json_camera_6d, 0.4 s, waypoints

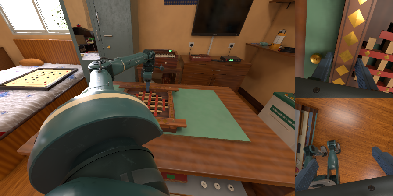R 427 217 -162, 0 82 57, 41 52 -75, 110. L 4 -70 751, -1 82 57, -11 57 -82, 46. Base. Head 66 35. Camera 1227, 0 -82 -57
{"right": {"position": [0.427, 0.217, -0.162], "rotation": [0.912, -0.234, 0.336, 0.409, 0.521, -0.749], "gripper": 0.110}, "left": {"position": [0.004, -0.070, 0.751], "rotation": [0.994, 0.070, -0.081, -0.107, 0.566, -0.818], "gripper": 0.046}, "base": [0.000, 0.000, 0.000], "head": [1.149, 0.607]}

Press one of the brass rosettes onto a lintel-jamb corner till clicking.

{"right": {"position": [0.427, 0.216, -0.162], "rotation": [0.912, -0.234, 0.336, 0.409, 0.521, -0.749], "gripper": 0.110}, "left": {"position": [0.004, -0.081, 0.743], "rotation": [0.994, 0.066, -0.085, -0.107, 0.564, -0.819], "gripper": 0.055}, "base": [0.000, 0.000, 0.000], "head": [1.149, 0.607]}
